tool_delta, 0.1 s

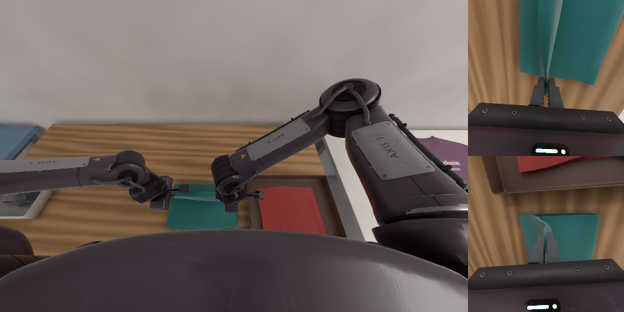R -6 614 197, -1 97 22, 1 22 -97, 3. L -253 613 201, -6 98 21, 0 21 -98, 6. Base. Head 0 57. Camera 715, 0 84 54, 100 0 0

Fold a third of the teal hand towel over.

R500535523504500500497 L503535523503497500502 B500500500
